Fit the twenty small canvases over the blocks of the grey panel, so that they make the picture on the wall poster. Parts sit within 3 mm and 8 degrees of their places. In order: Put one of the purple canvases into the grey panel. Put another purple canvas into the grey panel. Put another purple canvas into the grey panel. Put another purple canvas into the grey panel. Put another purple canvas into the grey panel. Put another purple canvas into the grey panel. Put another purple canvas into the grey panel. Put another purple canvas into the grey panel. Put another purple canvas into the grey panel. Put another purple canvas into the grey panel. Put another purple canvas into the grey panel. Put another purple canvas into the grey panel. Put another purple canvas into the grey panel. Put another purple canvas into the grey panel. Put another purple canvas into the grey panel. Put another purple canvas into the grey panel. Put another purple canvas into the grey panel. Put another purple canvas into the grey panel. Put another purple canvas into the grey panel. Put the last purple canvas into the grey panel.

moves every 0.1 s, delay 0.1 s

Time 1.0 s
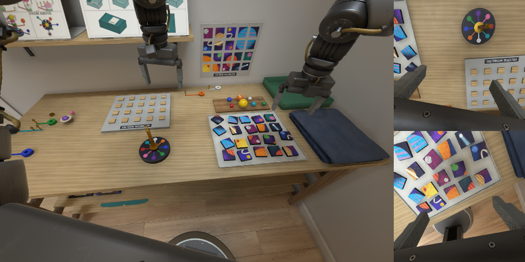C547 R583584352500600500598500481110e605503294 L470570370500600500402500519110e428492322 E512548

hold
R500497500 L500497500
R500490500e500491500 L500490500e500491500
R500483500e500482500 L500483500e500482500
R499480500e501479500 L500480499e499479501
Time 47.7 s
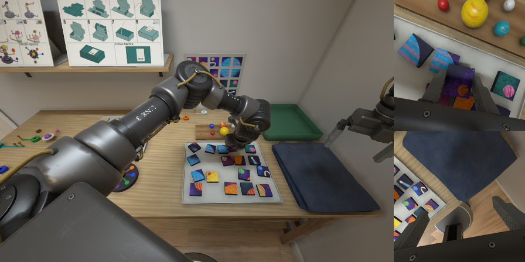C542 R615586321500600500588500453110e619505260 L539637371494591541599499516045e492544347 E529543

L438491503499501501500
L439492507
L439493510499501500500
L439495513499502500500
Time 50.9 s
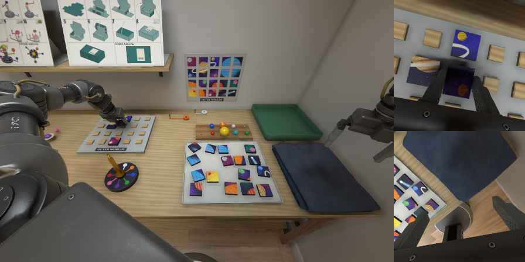C542 R615586321500600500588500453110e619505259 L386639420499591541600500502045e380552334 E529543

L502507501
L501508500
L500509499
L500507500500500500512
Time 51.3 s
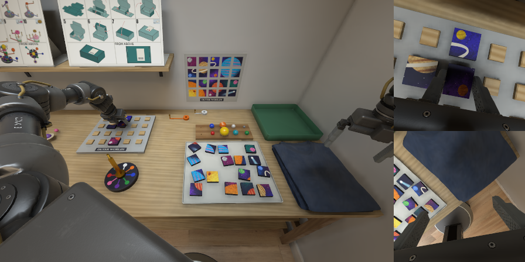C542 R615586321500600500588500453110e619505259 L387642420499591541600500502045e381553335 E529543

L500505500
hold
hold
hold
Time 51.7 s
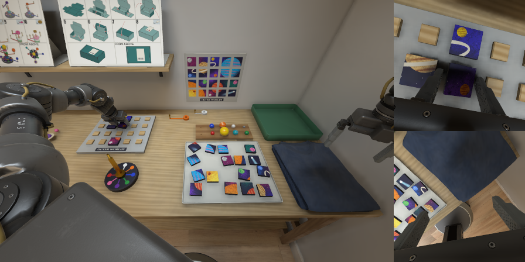C542 R615586321500600500588500453110e619505260 L386644420499591541600501502057e382554336 E529543

hold
hold
hold
hold
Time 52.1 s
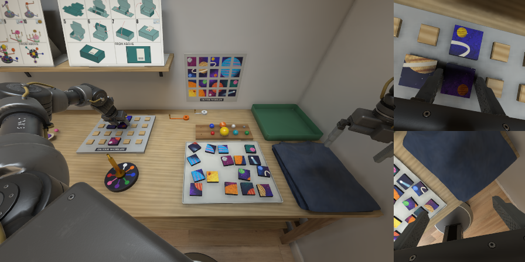C542 R615586321500600500588500453110e619505260 L387644420499591541600500502057e382554336 E529543

hold
hold
hold
hold
L500486500
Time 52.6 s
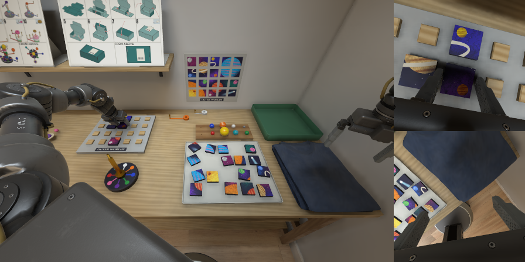C542 R615586321500600500588500453110e619505260 L387644420499591541600500502057e382554336 E529543

L502474497500500500504
L514471485498495499500
L527478470495489499500
L540484463494486499500e496489495
